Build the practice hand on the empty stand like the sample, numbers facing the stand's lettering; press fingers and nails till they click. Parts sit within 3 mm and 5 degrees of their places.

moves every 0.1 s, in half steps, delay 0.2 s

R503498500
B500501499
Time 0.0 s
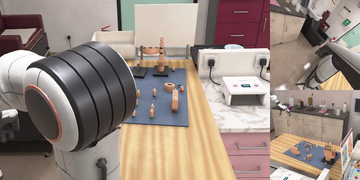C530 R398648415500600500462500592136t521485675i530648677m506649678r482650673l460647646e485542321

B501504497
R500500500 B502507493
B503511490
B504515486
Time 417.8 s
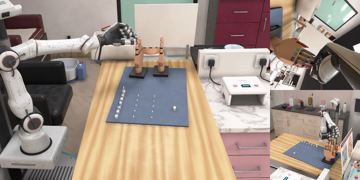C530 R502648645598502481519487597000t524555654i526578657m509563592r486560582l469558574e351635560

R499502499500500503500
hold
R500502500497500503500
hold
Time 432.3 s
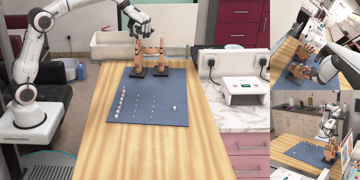C530 R508647644500600499597500477010t524543659i525586657m508562605r486557594l470555584e390600588

R499494499t500505497
R499498499t500503498
hold
Rt500498499i499502499
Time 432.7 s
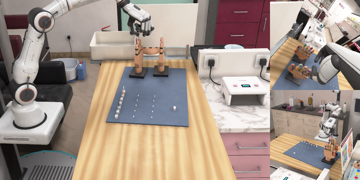C530 R508644644500600499597500477004t524548655i525586657m508562605r486557594l470555584e390600589

R497492497
R496488493
R488496478499500499500t500499500
R479510462496500498500
R473524446496500498500
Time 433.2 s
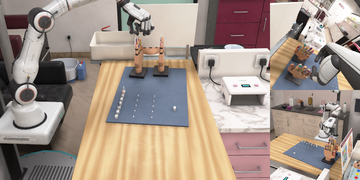C530 R507643643500600499597500477007t524546654i525587656m508562605r486557594l470555584e390600588

R469534436493500498500
R464542427490498498500
R463546423490498498500i501500500
R463550423490498498500
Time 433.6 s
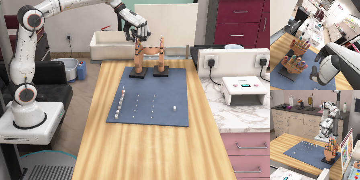C530 R502650631501600495597497477007t524546654i525588656m508562605r486557594l470555584e381596581

R462554424490498498500
R463556426490500498500i499500500
R463560426490500498500
R466562429489498497500
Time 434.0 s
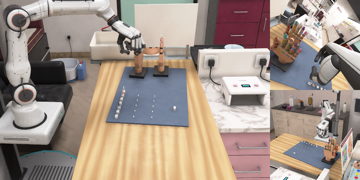C530 R493661614503599488598494480008t524546654i526588656m508562605r486557594l470555584e369592572

R467566433489498497500
R472566439490500498500
R477564451492500500500
R482558465494500500500
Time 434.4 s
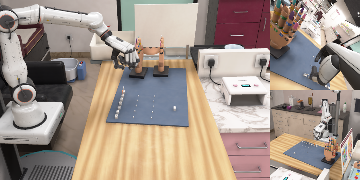C530 R486675599506598481598491481008t524546654i525588656m508562605r486557594l470555584e359592567

R488548478494500500500
R493534490
R497520497
R499508499
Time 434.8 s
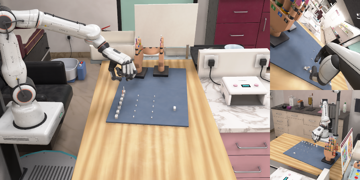C530 R483687592506597477598490482008t524546654i525588656m508562605r486557594l470555584e357592566

R499502499
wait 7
R501500499
Ri501500500
hold
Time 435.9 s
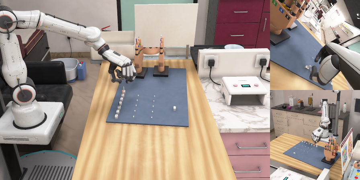C530 R483689592506597477598490482008t524546654i525588656m508562605r486557594l470555584e358592566

hold
R499510499i499500500
R499522499
R499528499499498499500
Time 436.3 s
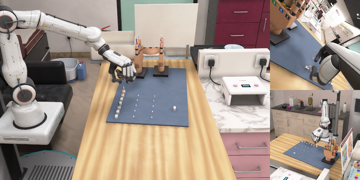C530 R483690592506597477598490482008t524546654i526588656m508562605r486557594l470555584e358592566

R499524499
R499518499
R499512499
R499508499
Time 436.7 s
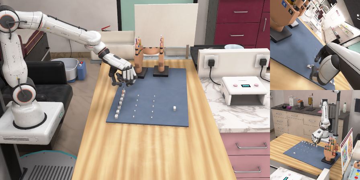C530 R483695592506597476598489482008t524546654i525588656m508562605r486557594l470555584e360592567

hold
hold
hold
Rt500505500i500495500
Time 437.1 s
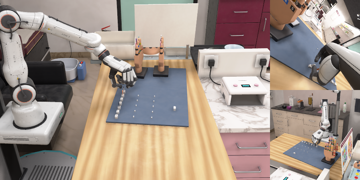C530 R483697592507597476598489483008t524546654i525588656m508562605r486557594l470555584e361592567

hold
Ri500495500
Rt500503500i500495500
Ri501495500
Rt500503500i501494499
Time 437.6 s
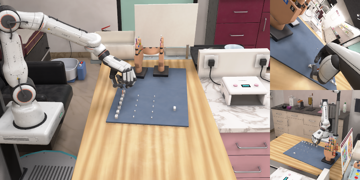C530 R483697592507597476598489482001t524550654i525583657m508562605r486557594l470555584e361592567

Rt500503500i501494499
Rt500504500i501495500
Rt500504500i501496500
Rt500499500i500499500
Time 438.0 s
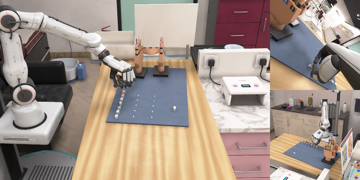C530 R483697592507597476598489482000t524554655i527577657m509562605r486557594l470555584e361592567

Rt501503498i500496497m500500498r500500498l500500499
Rt502507496i501492495m501500495r500500496l500500496
Rt502510494i502490494r500500496l501500496
Rt501510495m500500495r500500496l501501496
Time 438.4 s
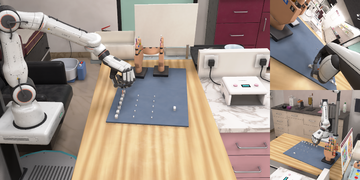C530 R483697592507597476598489482000t524555654i527575656m509562604r486557593l470555584e361592567

R499494499t501511495m500500496r500500496l501501496
R499486499m500500496r500500496
R499470501m500500496r500501496l500501497
R501456504500502500500m500500496r500501496l500501497
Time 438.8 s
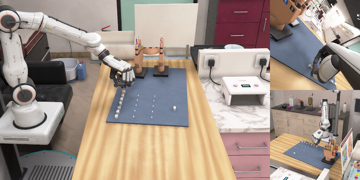C530 R483696592507597476598489482000t525556654i528574656m509562597r486557587l470557578e360592567

R505440514i501490495m500500496r499501496l500501497
R510428529501502501500m500501496r499501497l500501497
R515420540500504500500
R517418552500504500500m500502498r500502498l500501499
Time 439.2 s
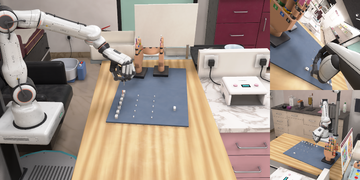C530 R484686594507597476598489481000t525556654i528574656m509562592r486558582l470558574e358592566

R521418562500504500500
R523422565500504503500
R525424569500504503500r499502499
R524426572500506500500
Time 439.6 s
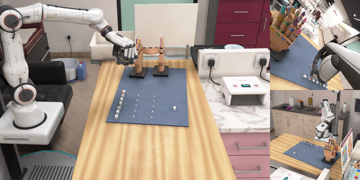C530 R488668606506597476597489478000t525556654i528574656m509564589r486560580l469559573e362592569

R523430573
R526432576500504500500
R527436578500504500500
R528440579500504500500
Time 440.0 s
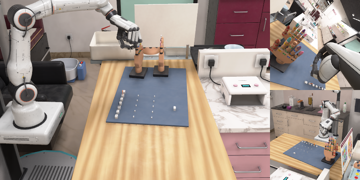C530 R494652622505597476596489475000t525556654i528574656m509564589r485561580l469559572e373593577

R527448575501504499500
R526458574501504499500
R522476564
R517496549500502500500
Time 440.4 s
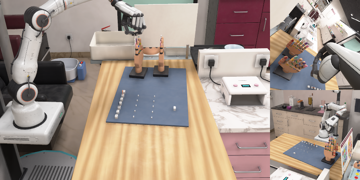C530 R500640640504597475595489471000t525556654i528574656m509564589r485561580l469559572e386599590

R511508530
R505514514
R501510504
R500504500
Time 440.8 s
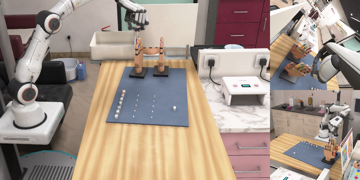C530 R503640649503597475595489470000t525556654i528574656m509564589r485561580l469559572e395607601

hold
hold
hold
hold
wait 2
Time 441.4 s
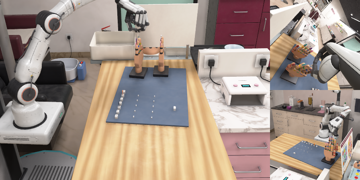C530 R504641650504597475595489470000t525556654i528574656m509564589r485561580l469559572e395607601

hold
R497498497
hold
R497498497
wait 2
R496506501499502501500
R493512504496502501500
R493516504
R497512500
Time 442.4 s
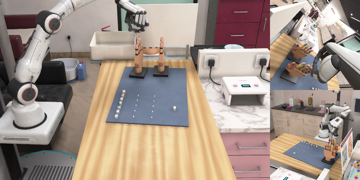C530 R503642650503597474595489470000t525556654i528574656m509564589r485561580l469559572e395607602

R500510497
R500512497
R500510497
R502508496
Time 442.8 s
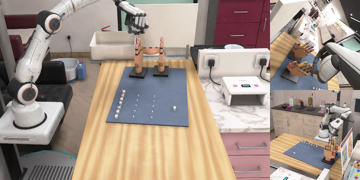C530 R503645650503596473595489470000t525556654i528574656m509564589r485561580l469559572e395607602

R502506496
R499506499
R497506500
R497506497
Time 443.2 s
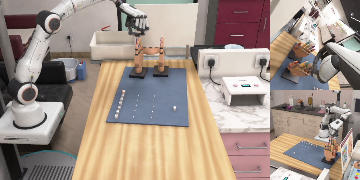C530 R504647650503596473595489470000t525556654i528574656m509564589r485561580l469559572e395607602

R497502497
hold
Rt503510495
hold
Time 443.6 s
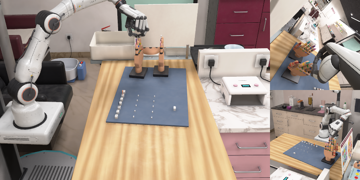C530 R503649650503596473595489470000t525556654i528574656m509564589r485561580l469559572e394607601

Rt502508496i501493496
Rt500503499i500498499
R499496499t500499500i500501500
Ri500501500
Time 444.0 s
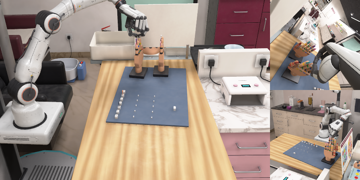C530 R503649650503596473595489470000t525556654i528574656m509564589r485561580l469559572e394607601

Rt500498500i500502500
Rt500498500i500502500
Rt500494500i499507500m500499502r500499502l500499502
Ri498508500m500499508r500500505l500500504
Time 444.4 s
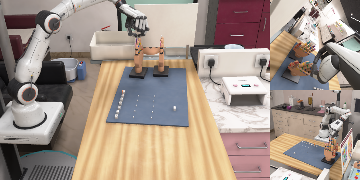C530 R503649650503596473595489470000t525554655i528576657m509564589r485561580l469559572e394607602

Rt500497500m500499508r500498505l501498504
Rm500500509r501495506l502496505
Rm500499507r501497506l501497505
Rm500498505r500498505
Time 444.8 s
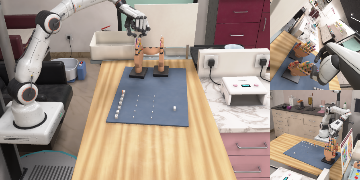C530 R503649650503596473595489470004t525548655i526585657m509563597r486559585l469557577e394607602

R497496497m500500503l501500503
R497492497m500500502r500500503l501500503
R499486499
R502484496504500502500r500501502l500501502
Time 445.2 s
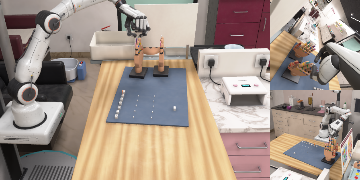C530 R503648650503596473595489470003t525548655i526585657m509562604r486556591l470555582e394607602

R506486495510498502500
R513490491521494503500l500500501
R518494490531490504500
R518496487531492504500i499500500
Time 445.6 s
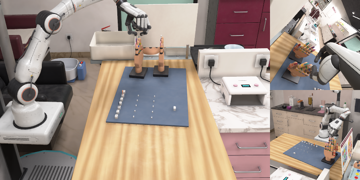C530 R505646650502598478595491470003t525548655i526585657m509562605r486557593l470556584e395607601

R515498489527494503500
R509504495517496501500
R500506497507498499500
R497508500
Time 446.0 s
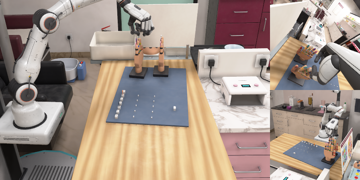C530 R508646649499600498597500475003t525548655i525585657m509562605r486557593l470555585e394603594

R496506498
R496510498
R496516498
R494524500t499498502
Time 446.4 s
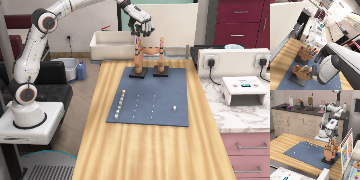C530 R508647649500600500597500475002t525550654i525585657m509562605r486557593l470555585e393602592

R494528500
R496528498t499496504
R499524499t499494506
R501514499
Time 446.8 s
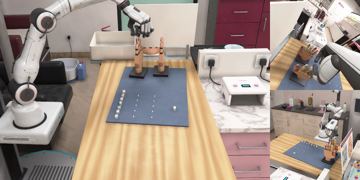C530 R508649650500600501597500475000t524553651i525585657m509562605r486557593l470555585e392601591

R504504499t500492507
R506500497t500492507
R504496496t500493505
R503490497
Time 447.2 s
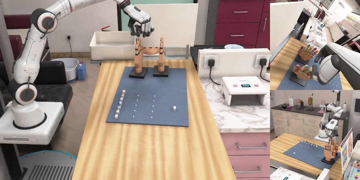C530 R508648650500600500597500475002t524549654i525585657m509562605r486557593l470555585e392602592

R500486497
Rt500500499
Rt500504497
hold
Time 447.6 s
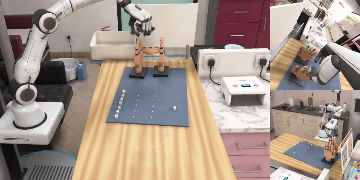C530 R509646649500600500597500475008t524544658i525585657m509562605r486557593l470555585e393603592

Rt500503498
R499496499t500498499i499503500
R497490497t500492499i499509499
R493486493500502497500t499486501i498513499
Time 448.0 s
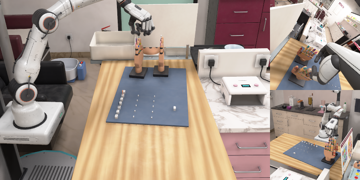C530 R509646649500600500597500475004t524548655i525585657m509562605r486557593l470555585e393603592

R481494479498508491500t498485506i497516506
R466504466496512487500t495488509i498512509
R453514454495516483500t496494506
R445524445493522480500t497498503
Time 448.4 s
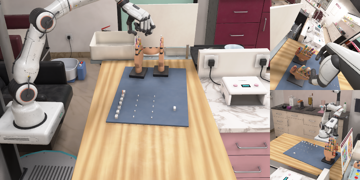C530 R507645647504600498596496472029t522532659i522602661m509562605r486557593l470555585e391601591

R441532440488526478500
R441534440487528477500
R441540440486528478500t503499500
R442544442484528479500i499500500
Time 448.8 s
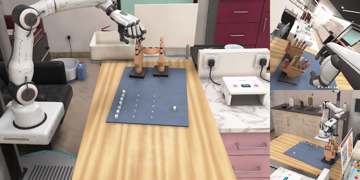C530 R496650635519598491588479457034t519528664i522606665m509562605r486557593l470555585e376595582

R448548445483528481500
R452550449482526483500
R461550460485522486500
R469546469488518489500
